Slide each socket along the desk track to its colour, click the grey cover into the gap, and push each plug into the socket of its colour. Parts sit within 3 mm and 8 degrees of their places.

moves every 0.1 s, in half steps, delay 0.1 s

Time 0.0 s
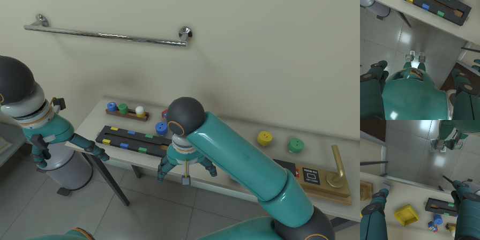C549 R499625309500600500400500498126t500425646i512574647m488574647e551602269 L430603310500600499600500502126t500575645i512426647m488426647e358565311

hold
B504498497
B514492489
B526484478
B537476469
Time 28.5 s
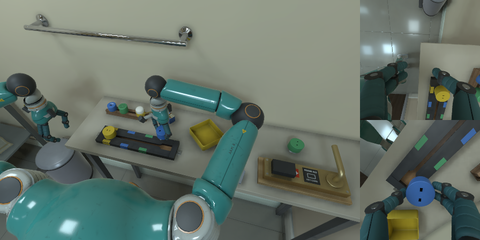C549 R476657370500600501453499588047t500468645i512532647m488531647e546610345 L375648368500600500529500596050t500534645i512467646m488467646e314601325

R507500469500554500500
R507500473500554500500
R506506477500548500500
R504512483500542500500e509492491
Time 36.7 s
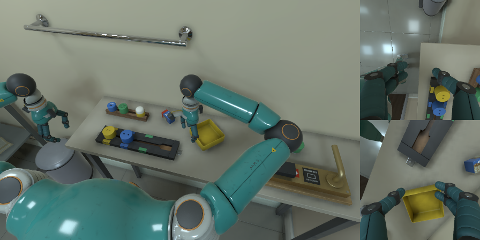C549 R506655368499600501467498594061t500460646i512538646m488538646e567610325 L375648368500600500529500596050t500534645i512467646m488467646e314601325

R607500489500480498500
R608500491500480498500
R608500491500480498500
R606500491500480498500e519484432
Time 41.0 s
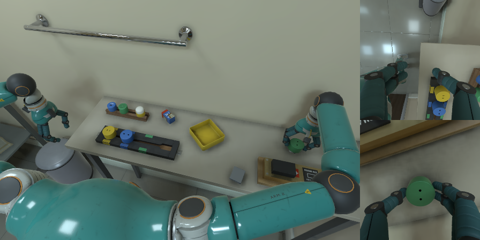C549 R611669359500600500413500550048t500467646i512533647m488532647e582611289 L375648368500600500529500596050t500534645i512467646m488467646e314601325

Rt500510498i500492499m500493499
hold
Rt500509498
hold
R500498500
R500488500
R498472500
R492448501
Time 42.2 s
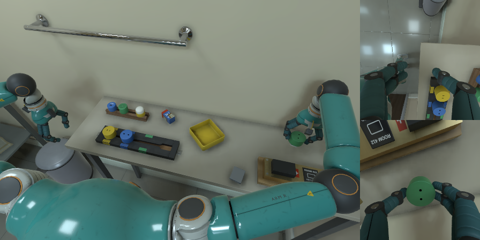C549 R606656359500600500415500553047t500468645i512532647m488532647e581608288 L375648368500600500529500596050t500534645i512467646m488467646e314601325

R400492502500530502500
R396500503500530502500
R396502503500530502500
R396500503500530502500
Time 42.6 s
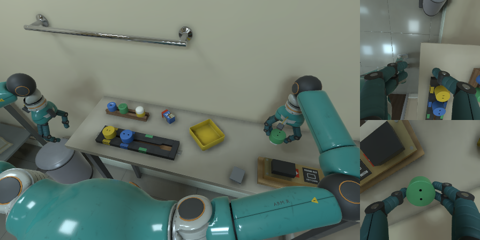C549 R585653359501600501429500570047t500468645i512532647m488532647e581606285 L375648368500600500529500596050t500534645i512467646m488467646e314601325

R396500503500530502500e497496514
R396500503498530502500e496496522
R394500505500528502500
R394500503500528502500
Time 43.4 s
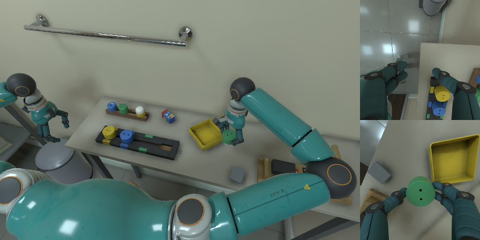C549 R539653360501600501465499594047t500468645i512532647m488532647e579607298 L375648368500600500529500596050t500534645i512467646m488467646e314601325

R394498503500530500500
R394500503500530502500e466498576
R396500503498530502500
R396500503498530502500
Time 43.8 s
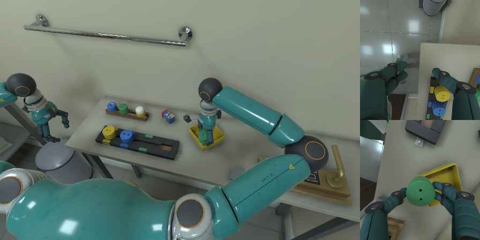C549 R515653361501600502487499599047t500468645i512532647m488532647e573608314 L375648368500600500529500596050t500534645i512467646m488467646e314601325

R396500503500530500500
R396500503500530500500
R398502502500530502500
R416512503500530502500
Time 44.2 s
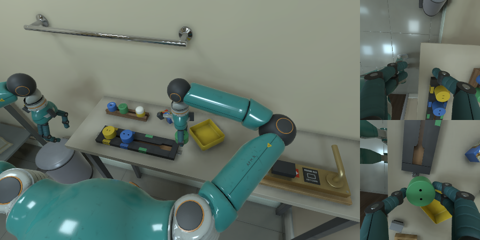C549 R492653361502600501509499600047t500468645i512532647m488532647e560607333 L375648368500600500529500596050t500534645i512467646m488467646e314601325

R440524502500526500500e456496537
R468530501502518500500e474504521
R488528501502512500500e493512509
R498516500e500508502
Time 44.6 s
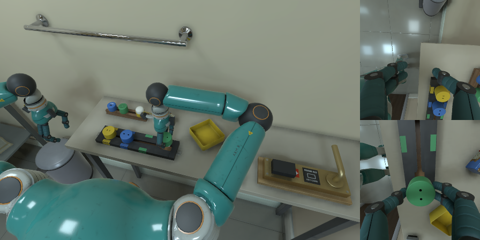C549 R478657361502600501528498596047t500468645i512532647m488532647e550607342 L375648368500600500529500596050t500534645i512467646m488467646e314601325

R500506500
hold
R500498500
hold
hold
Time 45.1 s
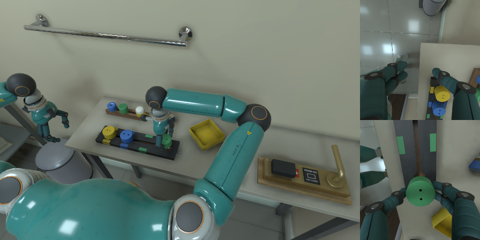C549 R478660361502600501530498595047t500468645i512532647m488532647e550608342 L375648368500600500529500596050t500534645i512467646m488467646e314601325

hold
R500508500500498502500
R500516500502498504500
R500516500
R500512502
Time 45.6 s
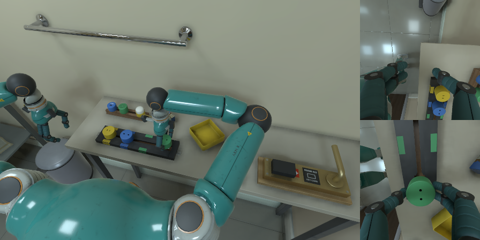C549 R478661361500600502529498596047t500468645i512532647m488532647e550609342 L375648368500600500529500596050t500534645i512467646m488467646e314601325

R500512500
R500514500
R500518500
R500520500
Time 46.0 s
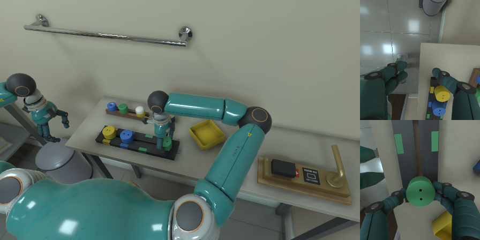C549 R478664361500600502529498596047t500468645i512532647m488532647e551611342 L375648368500600500529500596050t500534645i512467646m488467646e314601325

R500514500
hold
hold
hold
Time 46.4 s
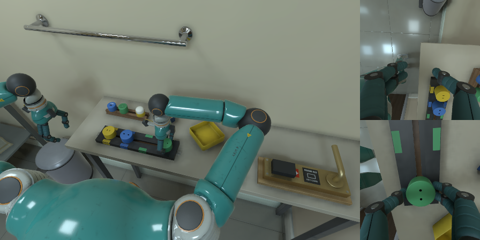C549 R478667361500600502529498596047t500468645i512532647m488532647e551613342 L375648368500600500529500596050t500534645i512467646m488467646e314601325

hold
R494500501t500513497i500488497m500490498
R486500503t500514497i500487497m500489498
R479502506t500515497m500488498
R473500509
R457500512
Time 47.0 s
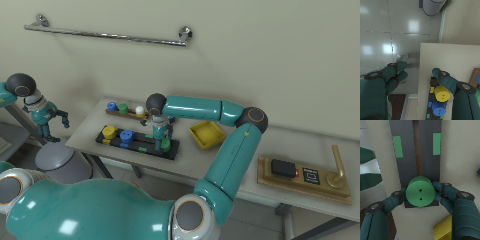C549 R475667362500600502529498596047t500468645i512532647m488531647e549613344 L375648368500600500529500596050t500534645i512467646m488467646e314601325

R442502518
R434502519
R436500519
R449500515
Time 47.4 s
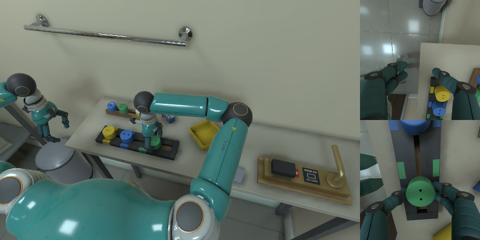C549 R464667366500600502529498596046t500468646i512532646m488531647e538613350 L375648368500600500529500596050t500534645i512467646m488467646e314601325

R467500509
R484500506
hold
hold
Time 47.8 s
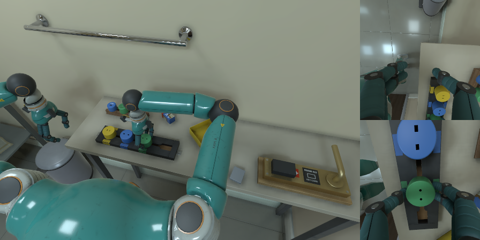C549 R456667368500600502529498596046t500468646i512532647m488531647e530613354 L375648368500600500529500596050t500534645i512467646m488467646e314601325

R500502500
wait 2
Rt500507499i500494499m500494499
Rt500499500i500499500m500499500
Rt500498500i500502500m500502500
Rt500497500i500503500m500503500
Rt500497500i500504500m500504500
Rt500495500i500505500m500505500
Rt500496500i500503500
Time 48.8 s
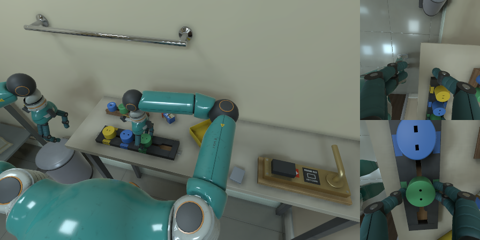C549 R456667368500600502529498596053t500464646i512535647m488535647e530613354 L375648368500600500529500596050t500534645i512467646m488467646e314601325

hold
hold
hold
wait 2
R500486500e500484498
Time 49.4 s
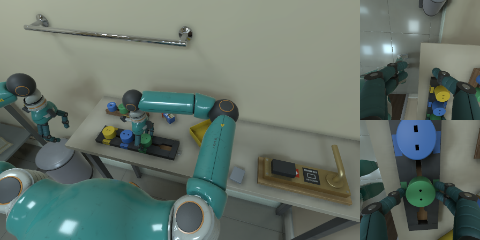C549 R456667368500600502529498596059t500461646i512538647m488538647e530613354 L375648368500600500529500596050t500534645i512467646m488467646e314601325

R500470500t500504500i500496500m500496500
R508454497500498500500t500503500i500498500m500498500
R521446492500492500500t500508499i500494499m500494499
R552464483498480500500t500502500i500499500m500499500
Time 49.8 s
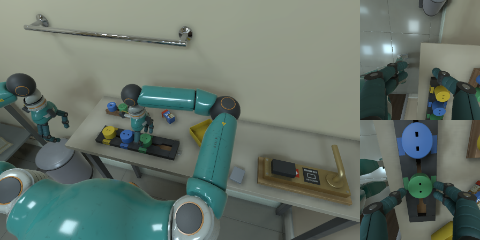C549 R457660368500600503528497596055t500464646i512535647m488536647e530609353 L375648368500600500529500596050t500534645i512467646m488467646e314601325

R582488474498468500500t500507498i500494499m500494499
R597500468500464500500t500499500i500499500m500499500
R601500466500462500500
R599500466498462498500i500501501
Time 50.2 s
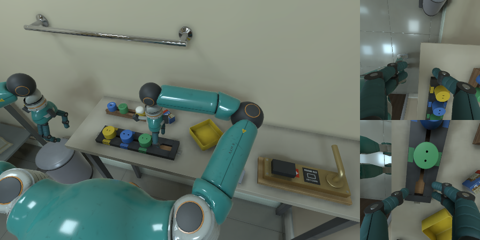C549 R475657362499600502504498600046t500468645i512532646m488532646e545609345 L375648368500600500529500596050t500534645i512467646m488467646e314601325

R599502468498464498500e585504425
R599502468498464498500e582500415
R599500466500462500500e575500406
R597500466500462500500e566498401
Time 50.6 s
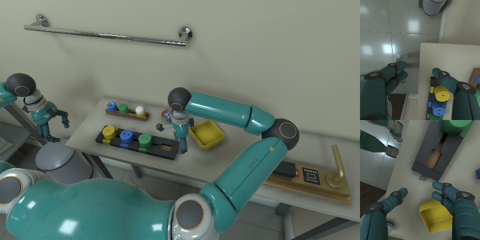C549 R497657354499600501476498597049t500466645i512533647m488532646e564610329 L375648368500600500529500596050t500534645i512467646m488467646e314601325

R597500468500462498500e557492394
R599500468498462498500
R599500466498462498500
R595500462500462498500
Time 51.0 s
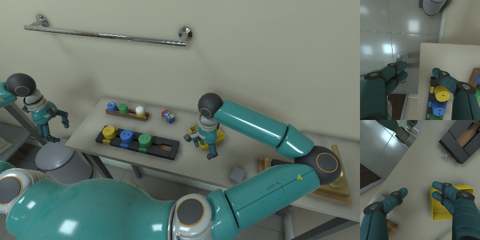C549 R521657346499600500447499585049t500466645i512533647m488532646e579608298 L375648368500600500529500596050t500534645i512467646m488467646e314601325

R590500457500460498500
R585498447500462498500
R578500440500464498500
R565512445500466498500
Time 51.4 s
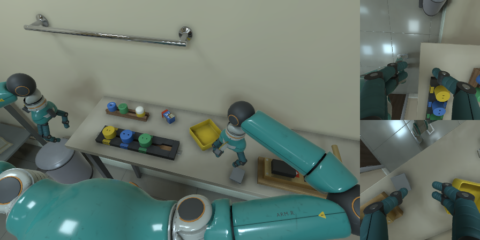C549 R538657336499600500428499569049t500466645i512533647m488532646e580602277 L375648368500600500529500596050t500534645i512467646m488467646e314601325

R548524459500468498500
R530530477500476498500
R513528491500484500500
R504518498500492500500
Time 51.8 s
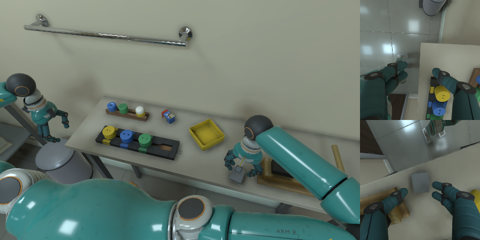C549 R547663329500600500414500552049t500466645i512533647m488532646e575595259 L375648368500600500529500596050t500534645i512467646m488467646e314601325

hold
hold
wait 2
R498508502
R496516502500498500500
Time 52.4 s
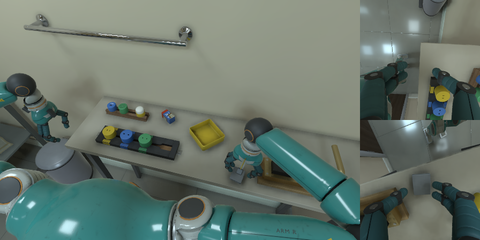C549 R547663329500600500414500551049t500466645i512533647m488532646e575595259 L375648368500600500529500596050t500534645i512467646m488467646e314601325

R496526502
R496532502500498500500
R498530502
R500522500
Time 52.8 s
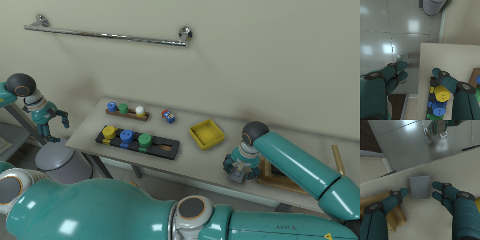C549 R546669329500600500413500550049t500466645i512533647m488532646e576596261 L375648368500600500529500596050t500534645i512467646m488467646e314601325

R500512500
hold
hold
Rt500504500i500495499m500496500
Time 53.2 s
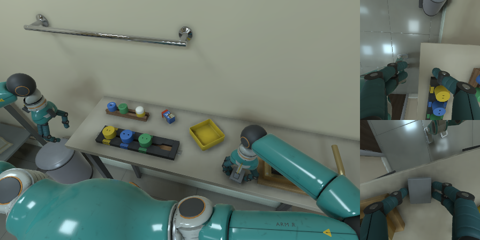C549 R546672329500600500413500549049t500466645i512533647m488532646e576596262 L375648368500600500529500596050t500534645i512467646m488467646e314601325

hold
Rt500505500i500495500m500496500
Rt500505500i500496500m500496500
Rt500499500i500501500m500496500
Rt500502500i500498500m500498500
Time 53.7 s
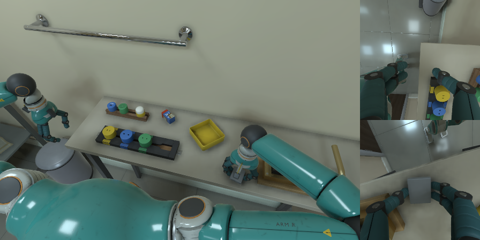C549 R546672329500600500413500550042t500470646i512529647m488529646e576596262 L375648368500600500529500596050t500534645i512467646m488467646e314601325

Rt500508498i500494499m500495499
Rt500514496i500490498m500492498
Rt500514496m500491498
Rt500514497i500490498m500490498
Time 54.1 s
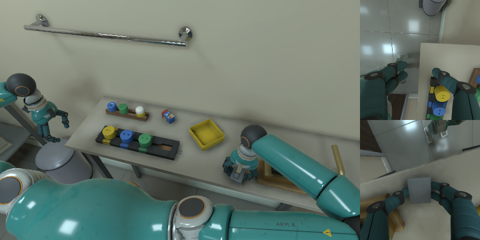C549 R546672329500600500413500550040t500471645i512528646m488528646e576596262 L375648368500600500529500596050t500534645i512467646m488467646e314601325

Rt500513497
Ri500489498
hold
R500498500
R500486500e502506498
R498472500500498500500
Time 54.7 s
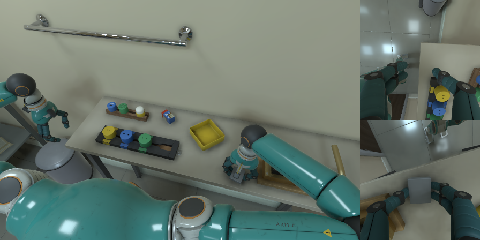C549 R546671329500600500413500550039t500471645i512528647m488528646e576596262 L375648368500600500529500596050t500534645i512467646m488467646e314601325

R484462506500488500500
R467460513500476500500
R444466526500464500500
R427476534500454500500
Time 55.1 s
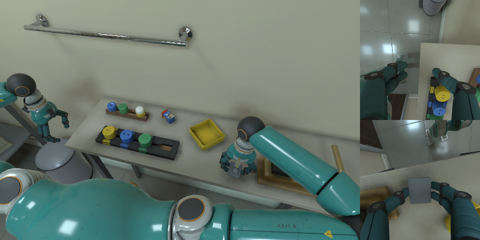C549 R541663331500600500408500538039t500471645i512528647m488528647e577597264 L375648368500600500529500596050t500534645i512467646m488467646e314601325

R425488534500448500500
R431496531500446500500
R431500533500444502500
R425500538500444502500
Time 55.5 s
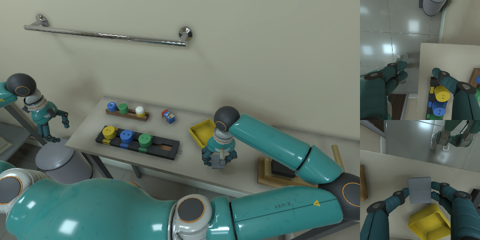C549 R526661338500600500400500499039t500471645i512528647m488528647e581604285 L375648368500600500529500596050t500534645i512467646m488467646e314601325

R423500538500444502500e477526611
R423500538500444500500e469524610
R423500538500446500500e459524607
R421500536500446502500
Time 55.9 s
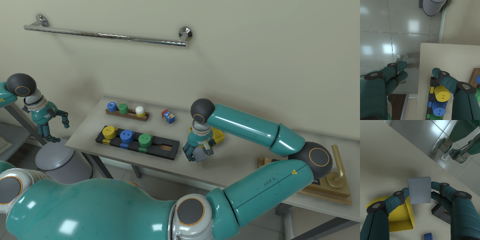C549 R509660347499600500410499457039t500471645i512528647m488528647e576611309 L375648368500600500529500596050t500534645i512467646m488467646e314601325

R421500538500444502500
R423500538500444502500
R423500538500446502500
R425500536502446500500
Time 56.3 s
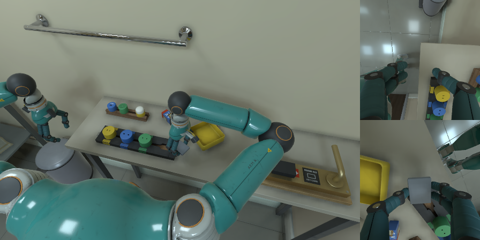C549 R492660355498600499435498424039t500471645i512528647m488528647e564616330 L375648368500600500529500596050t500534645i512467646m488467646e314601325

R439502528502450500500
R454504521500458502500
R471512515500470502500
R485520508500482500500
